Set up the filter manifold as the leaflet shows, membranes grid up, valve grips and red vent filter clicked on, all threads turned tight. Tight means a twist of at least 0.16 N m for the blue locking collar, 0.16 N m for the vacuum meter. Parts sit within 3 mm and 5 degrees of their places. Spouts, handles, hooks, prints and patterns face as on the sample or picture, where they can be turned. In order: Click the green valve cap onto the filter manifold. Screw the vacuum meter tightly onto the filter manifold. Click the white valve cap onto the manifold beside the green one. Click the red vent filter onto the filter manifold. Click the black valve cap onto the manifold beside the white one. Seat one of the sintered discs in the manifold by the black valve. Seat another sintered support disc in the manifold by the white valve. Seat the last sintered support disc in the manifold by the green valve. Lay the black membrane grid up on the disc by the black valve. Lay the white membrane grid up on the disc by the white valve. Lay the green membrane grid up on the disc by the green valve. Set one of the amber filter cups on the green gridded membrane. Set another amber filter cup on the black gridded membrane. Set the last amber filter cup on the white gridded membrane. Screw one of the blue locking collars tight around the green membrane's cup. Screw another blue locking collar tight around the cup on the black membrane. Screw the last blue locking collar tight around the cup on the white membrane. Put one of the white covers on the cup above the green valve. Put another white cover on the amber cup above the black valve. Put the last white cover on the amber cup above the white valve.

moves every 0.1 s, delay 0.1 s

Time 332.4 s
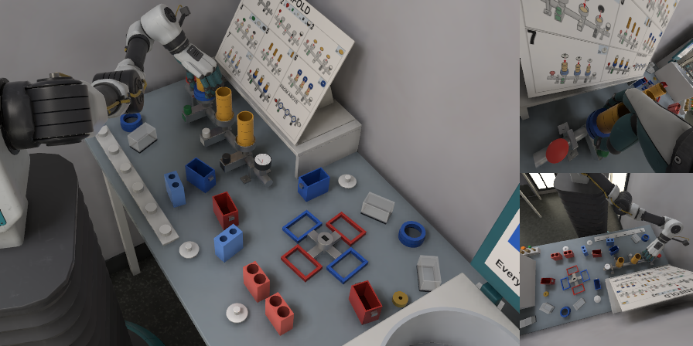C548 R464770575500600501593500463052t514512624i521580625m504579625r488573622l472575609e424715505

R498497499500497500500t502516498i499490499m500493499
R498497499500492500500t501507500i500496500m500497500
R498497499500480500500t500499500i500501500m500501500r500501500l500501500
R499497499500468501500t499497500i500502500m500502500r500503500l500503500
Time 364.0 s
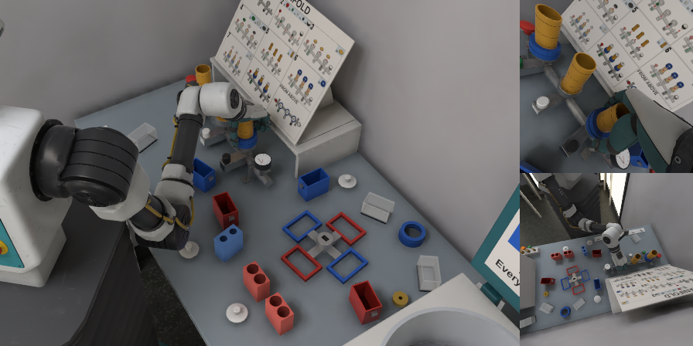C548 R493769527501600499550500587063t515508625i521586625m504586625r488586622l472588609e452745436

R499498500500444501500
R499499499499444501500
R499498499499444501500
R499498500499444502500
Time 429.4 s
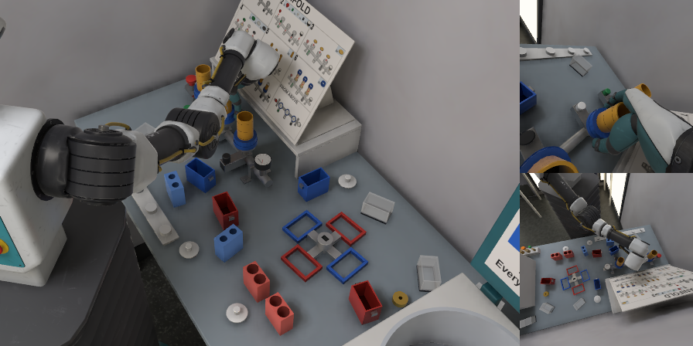C548 R479770551500600499415500552059t515509624i521584625m504584626r488584622l473584611e467713471

R499499499500512499500t500504500i500499500m500494500r500495500l499503498
R499499499500524499500t500501500m500499500r500495500l499501498
R499499499500536500500t500507500i499496500m500498499l499496498
R499499498500544500500t501515499i499492500m500497499
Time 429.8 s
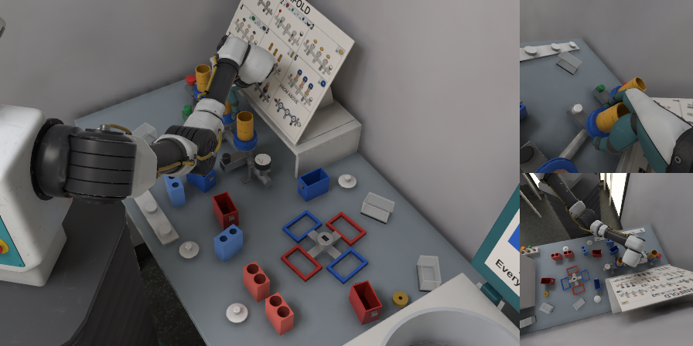C548 R479770551500600499431501572056t515511624i521583625m504581626r488578622l473582611e465720465

R499499499500550499500t501519497i499489499m500494498
R498499499500553499500
R498498500500555499500t501518497i500487499m500492499r500498500l500499500
R499498500500555499500
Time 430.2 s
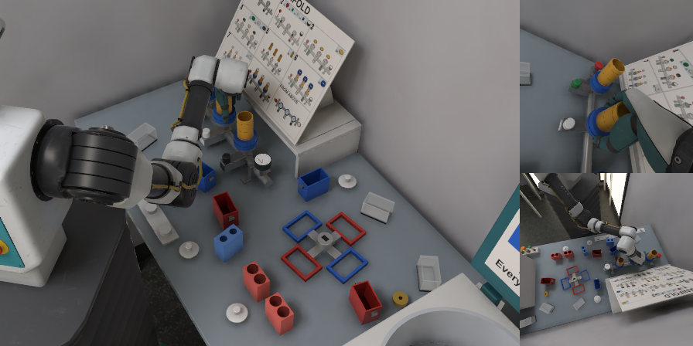C548 R479770551500600499495501600053t515514624i521582625m504582625r488577622l472578609e456734455

R499498500500554499500
R499498499500553499500
R499498499500553499500
R499498500500553499500
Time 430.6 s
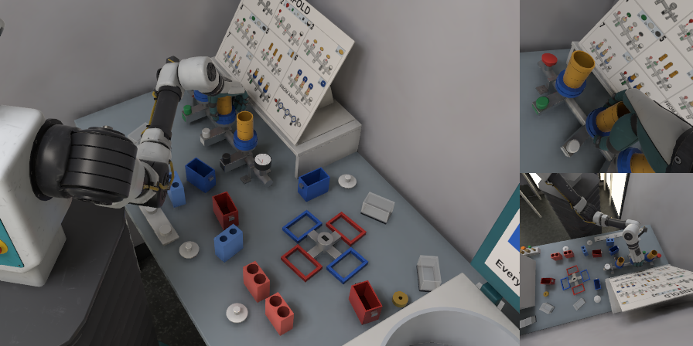C548 R478770551499600500566501575053t515514624i522582626m504581626r488575622l472577609e441735456

R500498500500551499500
R500498499500546499500
R500498499500542499500
R500497499500531499500
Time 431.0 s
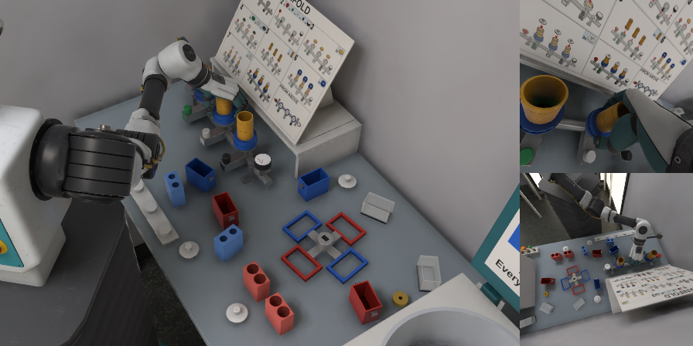C548 R478770551500600500599500514053t515513624i522581626m504581626r488575622l472577609e437725467

R500497499500519500500
R500497498500509500500
R500497498
hold
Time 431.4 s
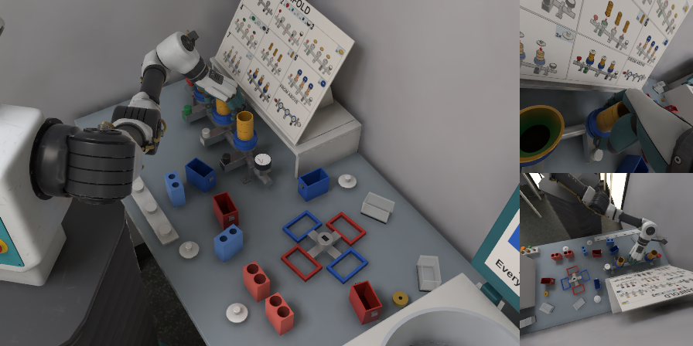C548 R478770551500600500599500489053t515513624i522581626m504580626r488575622l472577609e438715474

hold
R500497499500497500500t500510499i499495499m500497499
R500497499500491500500t500499500i500499500m500499500
R500498499500478500500t500498500i500502500m500502500r500502500l500502500
R499498499500466500500t500496500i501504500m500505500r500505500l500505500
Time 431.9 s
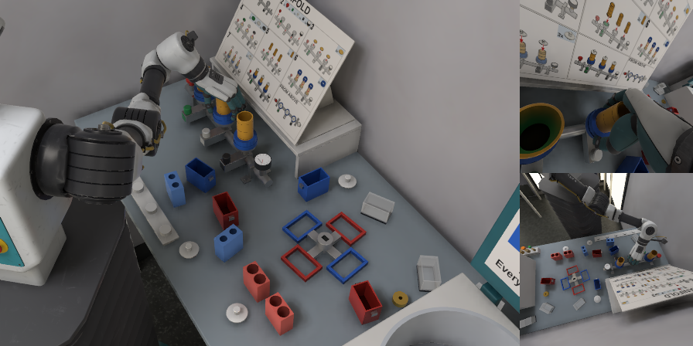C548 R478770551500600499600500494054t516512624i521581625m504580626r488575622l472577609e438717473

R499498499500458500500t499496500i500506500m500506500r500511500l500511500
R499499499500454501500t499497500i500504500
R499499499500451501500t499499500i499501500
R498498499501450500500
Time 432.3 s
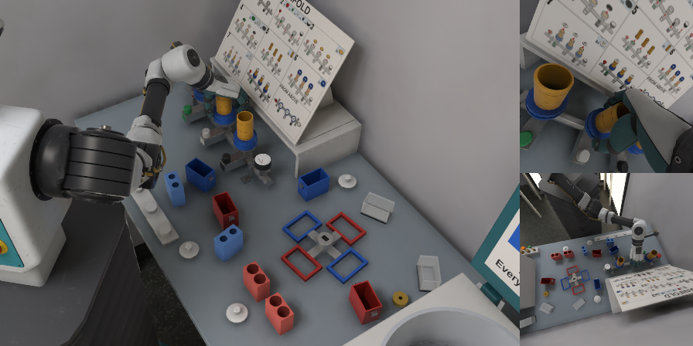C548 R479770551500600499587501549064t515507624i522587626m504586626r488584622l472588609e438730462

R499498499501450500500
R499499499500450500500
R499498500500450500500
R498498499500450501500
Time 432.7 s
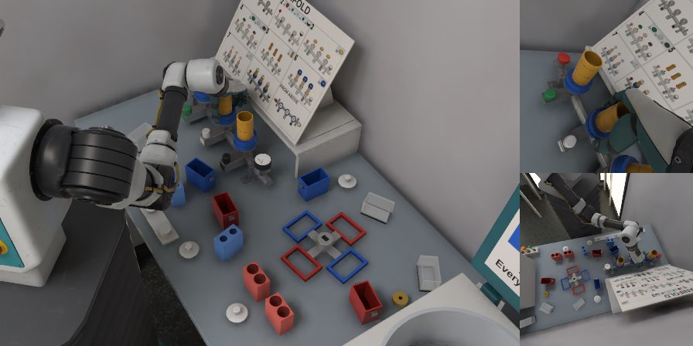C548 R479770551500600499534501594064t515507624i521586626m504586626r488586622l472589609e446736454

R498498499500450501500
R499498499500450501500
R499498499500452501500
R499498499499453501500
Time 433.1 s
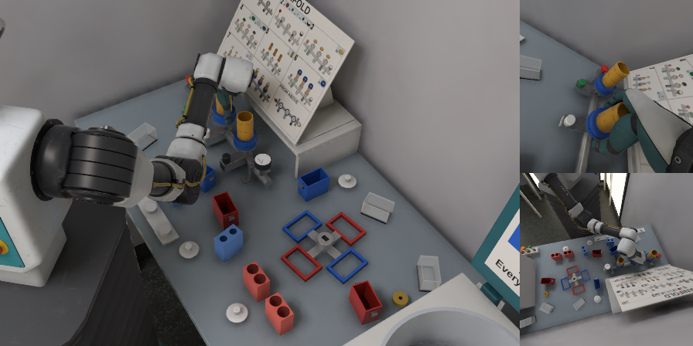C548 R478770551501600500464501593064t515507624i521586626m504586626r488586622l472589609e459731457

R499498499499459501500
R499498499500469501500
R499498498500480500500
R498498498500491500500
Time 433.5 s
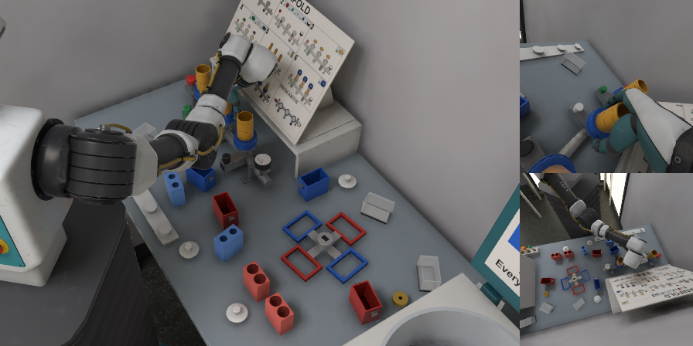C548 R479770551500600499419501558064t515507624i521586626m504586626r488586622l472589609e466716469

hold
hold
hold
R499498499500501500500t500506500i500496500m500495500r500495500l500494500
R499498499500503500500
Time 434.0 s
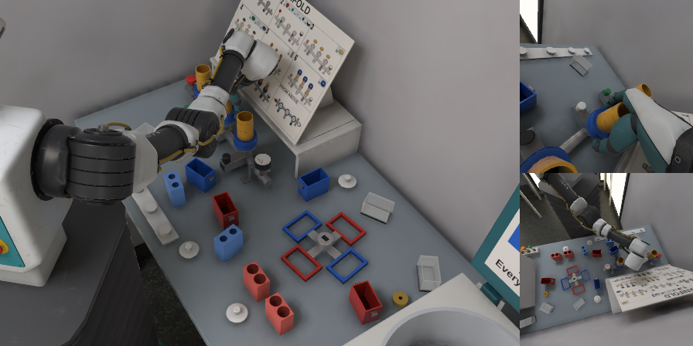C548 R478770551500600500414500552064t515507624i521586626m504586626r488586622l472589609e466713471

R499498498500507500500i500496500m500495500r500495500
R499498499500512499500t500499500i500495500m500494500r500495500l500495500
R499499499500524499500t501500500i500500499m500499500l500496500
R499499499500535500500t501507499i500497499m500498499r500497500
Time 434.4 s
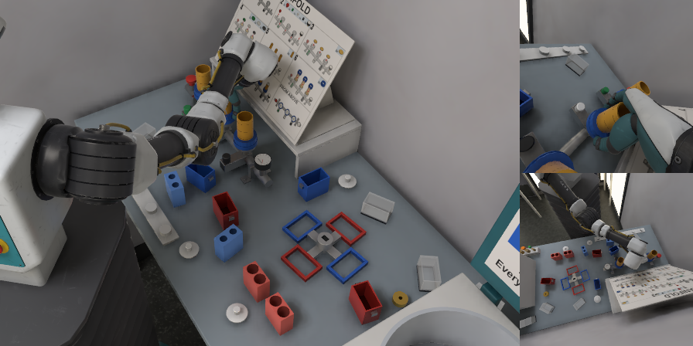C548 R478770551500600499420501560056t515511624i521583626m504581626r488580622l472582609e466717468

R499499498500544500500t501515499i499494500m500497499
R499498499500549499500t501519498i499490500m500494499
R499498499500553499500
R499498499500555499500t501518497i500487498m501491498r500497500l500498500
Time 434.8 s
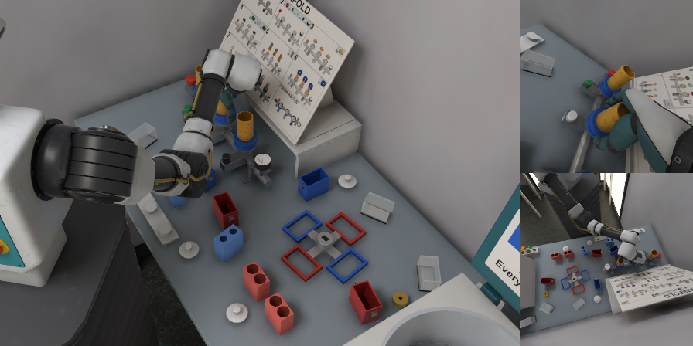C548 R479770551500600499466501594053t515514624i521582625m504582626r488577622l472579609e459731457

R499498500500555499500
R499498500500554499500
R499498499500553499500i499488499
R499498499500553499500
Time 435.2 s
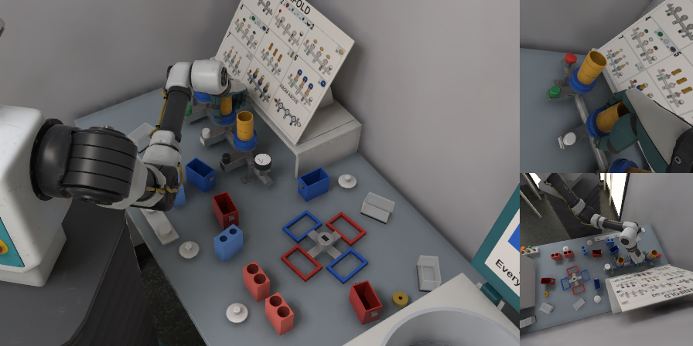C548 R478770551499600499543501590052t515513624i522581625m504581625r488575622l472577609e444735455

R499497499500553499500
R500497499500550498500
R500497499500546499500
R500497499500542499500
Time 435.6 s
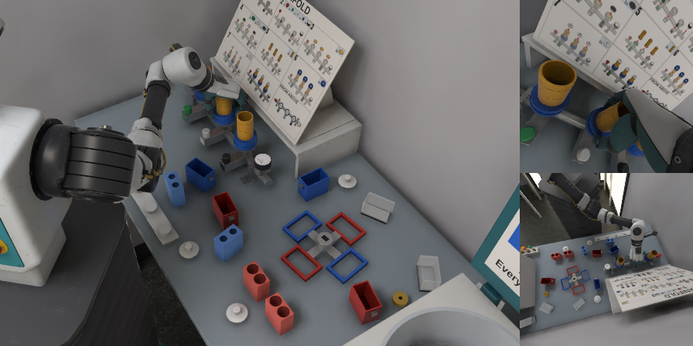C548 R478770551500600500593500537052t515513624i522581625m504580625r488575622l472577609e437728463

R500497499500532499500
R500497499500519499500
R500497498500509500500
hold
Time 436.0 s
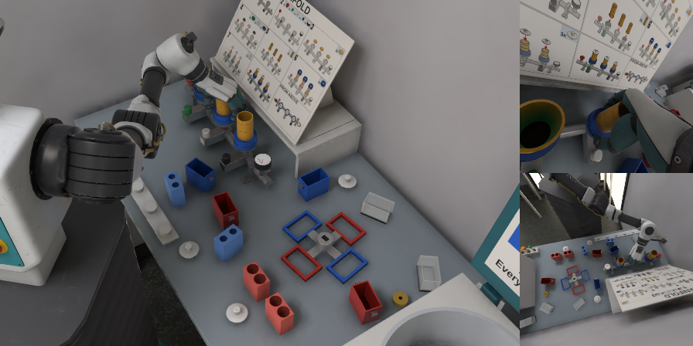C548 R478770551500600500600500492052t515513624i521581625m504580625r488575622l472577609e438716474

hold
R500497499500497500500t500515498i499492499m500495499
R500497499500492500500t500505500i500497500m500498500
R499497499500479500500t500499500i500501500m500501500r500501500l500501500
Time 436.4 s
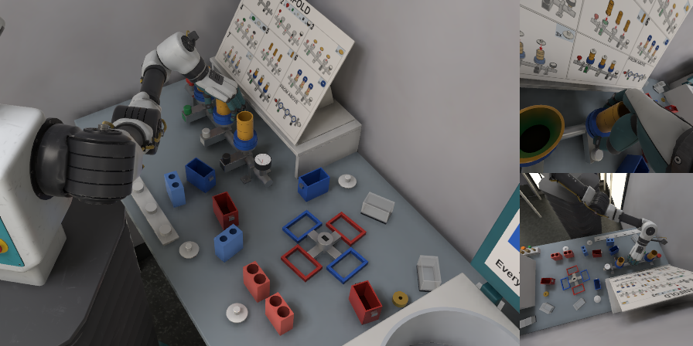C548 R478770551500600499600500491053t516513624i521581625m504580625r488575622l472577609e438715474

R499497499500466500500t500497500i500503500m500503500r500504500l500504500
R499498499500457500500t500496500i500505500m500505500r500506500l500506500
R499498499500453500500
R499499499500450500500t500497500i500502500m500503500r500506500l500506500
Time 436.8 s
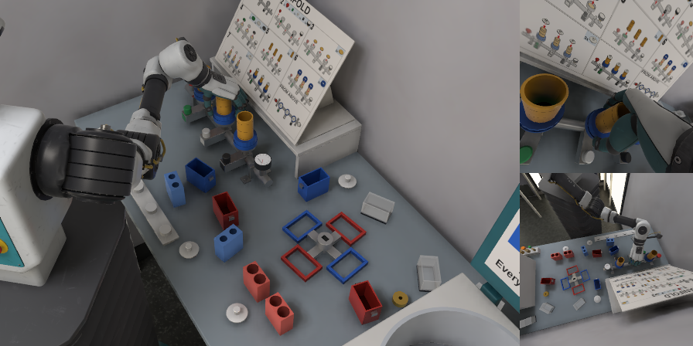C548 R479770551500600499595501532059t516509624i521584625m504583625r488578622l472581609e437727465

R499499499501449500500t499499500r500507500l500506500
R499499499501450500500
R498498499500451500500
R498498499500450501500t500501500
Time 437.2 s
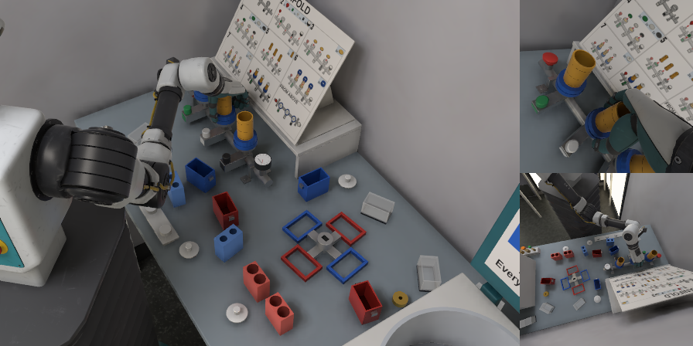C548 R479770551500600499550500586064t515507624i521586625m504586625r488586622l472588609e443735455

R498499499500450501500
R499498499500450501500
R499498499499450501500
R499498499499451501500
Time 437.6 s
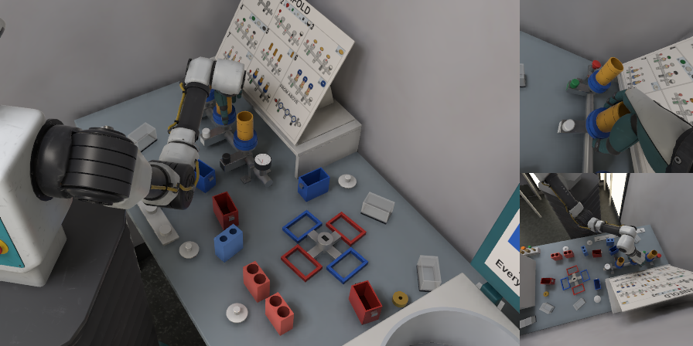C548 R479770551501600500482501598063t515508624i521586625m504586625r488587622l472588609e456733455

R498498499500453501500
R499498499500459501500
R499498499500469501500
R499498499500480501500
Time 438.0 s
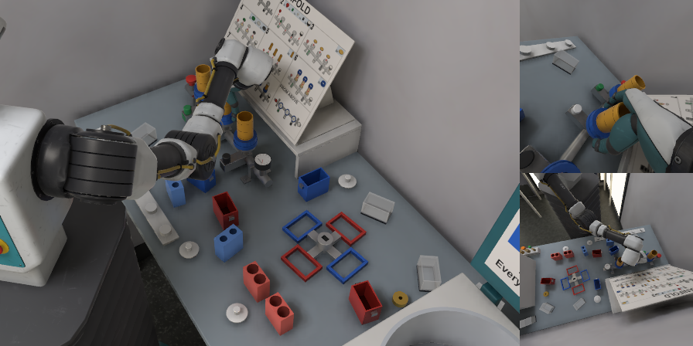C548 R479770551501600500425501566063t515508624i521586625m504586625r488587622l472588609e465720466

R498498498500491500500
hold
hold
hold
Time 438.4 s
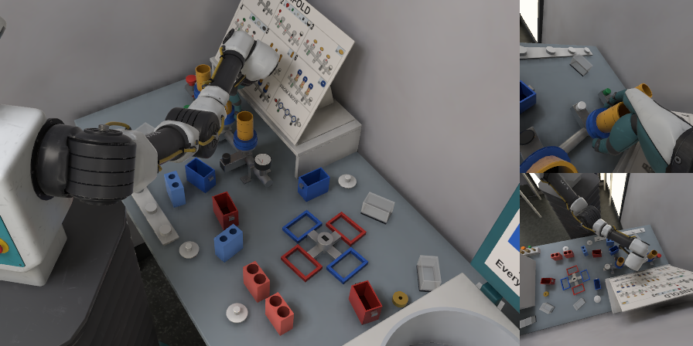C548 R478770551500600500414500551063t515508624i521586625m504586625r488587622l472588609e466713471

R499498499500501500500t500505500i500495500m500495500r500495500l500495500
R499498499500503500500
R499498499500507500500t500505500i500495500m500495500r500495500l500495500
R499498499500512500500t500499500i499500500m500495500r500495500l500496500
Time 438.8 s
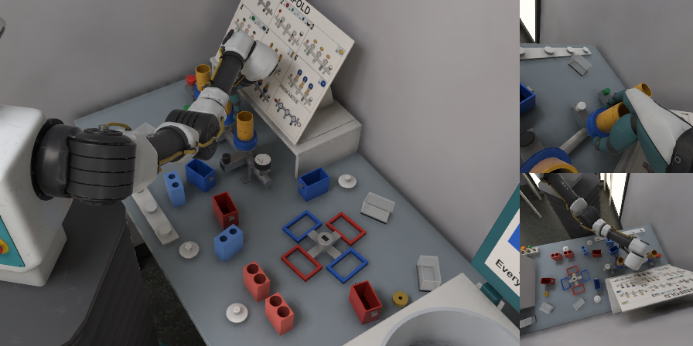C548 R478770551500600500416500554056t515511624i521583625m504582626r488582622l472583609e466714470

R499498499500524500500t500503500i499498500m500499500r500495500l500496500
R499499498500536499500t501511499i499495499m500498499
R499499498500543499500t501518498i500491499m500497499
R499499499500549500500t502519498i500490499m500495499
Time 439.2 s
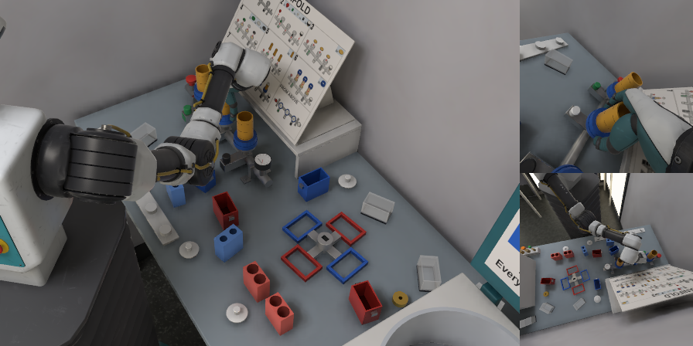C548 R479770551501600499443501582054t514513624i521582625m504582625r488577622l472579609e464725462

R498499499500550500500i500487499m500492499r500498500l500498500
R498498499500541499500t502518498
R498498500500531499500l500498500
R499498500500527499500
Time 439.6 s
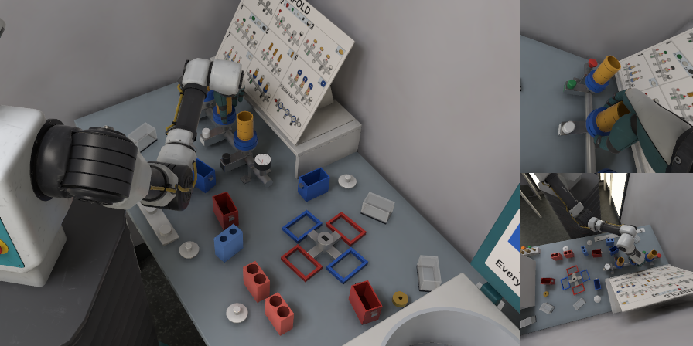C548 R478770551500600499503501600052t515514624i521582625m504581626r488576622l472578609e453735454

R499498499500526500500
R499498499500527500500
R499498499500527499500
R499498500500526499500
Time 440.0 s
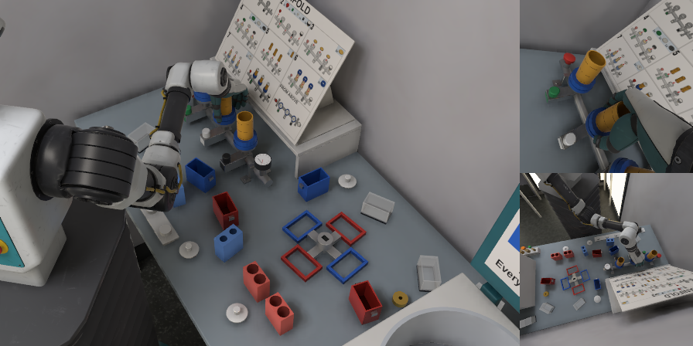C548 R478770551500600500541501591052t515514625i521582625m504581626r488575622l472577609e445736454

R499498500500526499500
R499498499500527499500
R499498499500527499500
R500498499500526500500
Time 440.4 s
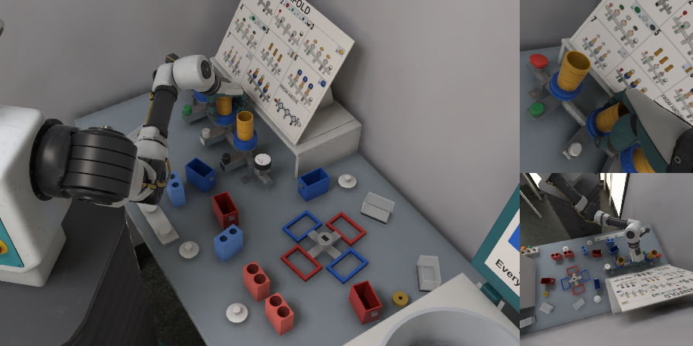C548 R478770551500600499572500570052t514514625i522581625m504581626r488575622l472577609e440734457

R500498499500526500500
R500498499500527499500
R500498499500525499500t505519497
R500498498500519499500
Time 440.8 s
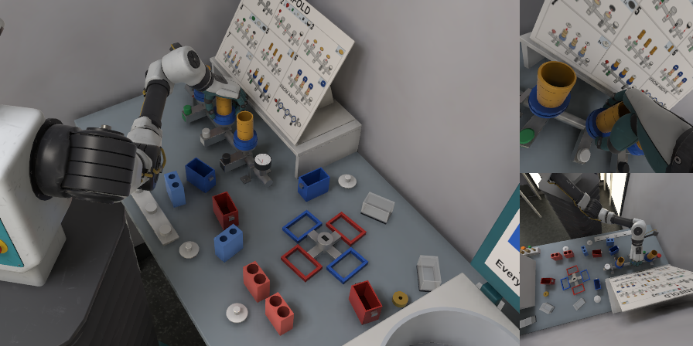C548 R478770551500600499592500539052t512513625i522581625m504581626r488575622l472577609e437729462

R500498498500513500500t508520497i498490499
R499498499500496500500
hold
Rt509520497i498489499m500495499
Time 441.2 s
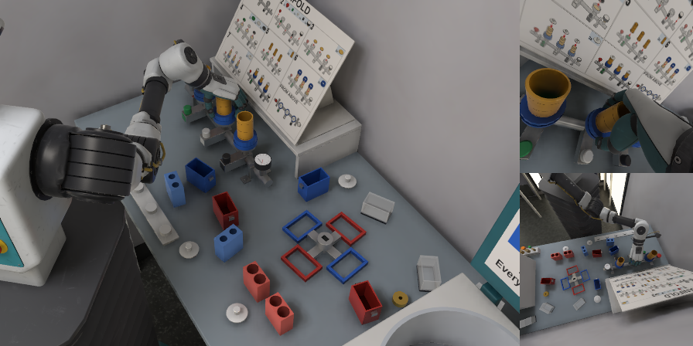C548 R479770551500600499595500533052t513513624i522581625m504579625r488575622l472577609e437726465

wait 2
Rt504512499i499493500m500497500
Rt501502500i500499500m500499500
Rt500498500i500502500m500502500r500502500l500502500
Rt500496500i500504500m500504500r500504500l500504500
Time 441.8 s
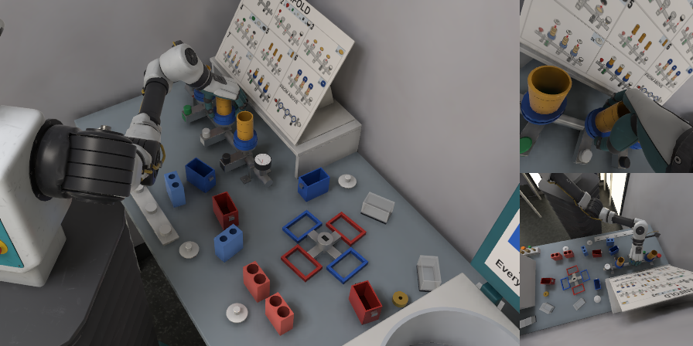C548 R479770551501600499594500533054t513512625i522582626m503580626r488575622l472577609e437727464

Rt501495500i500506500m500507500r500510500l500510500
Rt502496500i499503500m501505500r500510500l501507500
Rt502498500r500507500
Rt501500500l500502500
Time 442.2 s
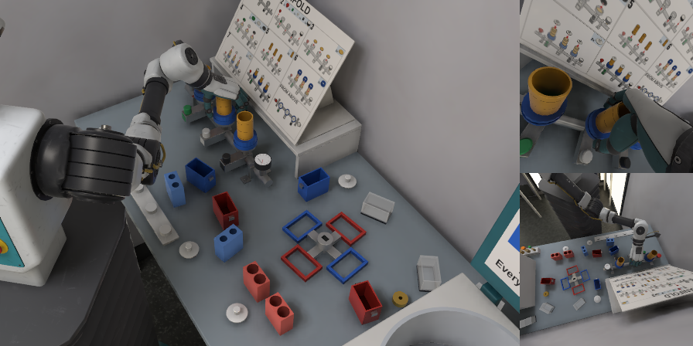C548 R479770551500600499594500533064t514507625i522587626m503586626r488585622l472586609e437727464

Rl500502500
R499497499l500502500
R499492499
R499482499
R499469499
R501455498
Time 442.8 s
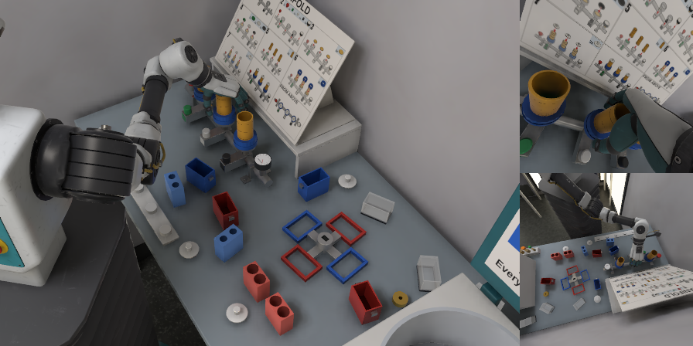C548 R479767551500600499594500533064t515507624i521586626m504586626r488587622l473589609e437727465

R506447496500499500500
R513446492500495500500
R522451487500491500500
R532460482500488500500
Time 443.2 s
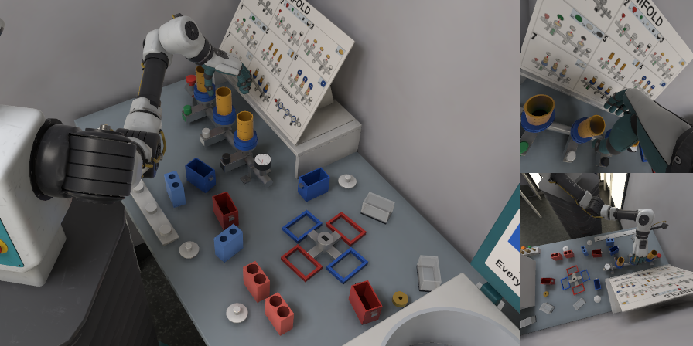C548 R481747550500600500593500536064t515507624i521586626m504586626r488587622l473588609e438724467

R540472478500487500500
R543485476500488500500
R540493478500489500500
R530497483500492500500
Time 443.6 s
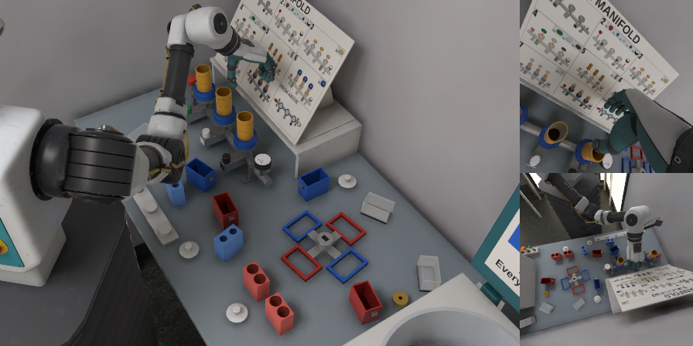C548 R497736541500600500586500551064t515507624i521586626m504586626r488587622l473588609e451727464

R517498489500495500500
R506498495
hold
hold
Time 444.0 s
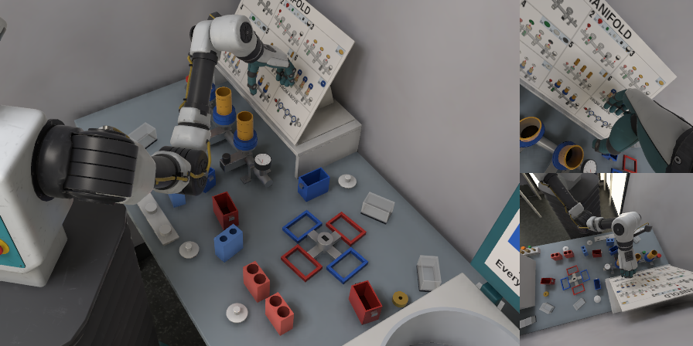C548 R507735536500600500581500559064t515507624i521586626m504586626r488587622l473588609e461729459

hold
hold
Rt500499500i499502500m500497499r500499500
Rt500494501i498508501m500482492r500488497l500495501
Rt500487500i496514500m501466476r500467484l503473498
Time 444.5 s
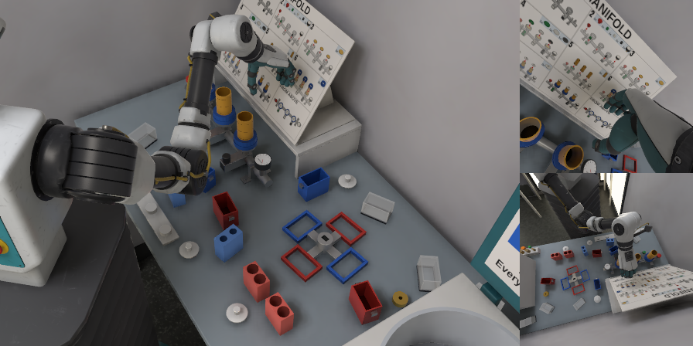C548 R507735536500600500581500558064t515507625i521588626m504584625r488586622l473588609e461729459

Rt500483499i495515498m502465460r502456461l506454480
Rt500487498i496510497m502477459r502469453l506459459
Rr502487465l501478456
Rl501497474
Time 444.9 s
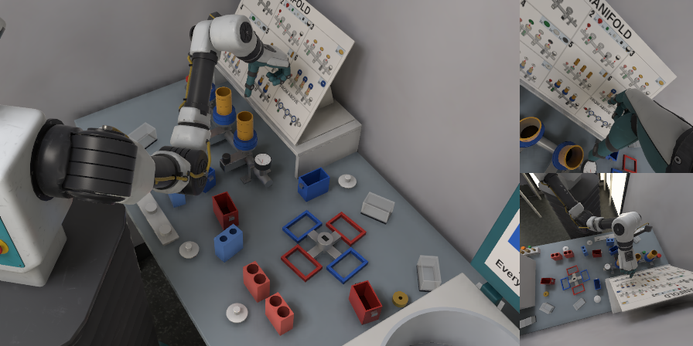C548 R506735536500600500581500558069t515489623i516602625m506545581r490540578l477538580e461729459

Rm500499497l501501491
Rt501503501i500497500r500500496l501501495
R503499494500498500500t501511501i500489500m500500499
R509501487500497500500t500511501
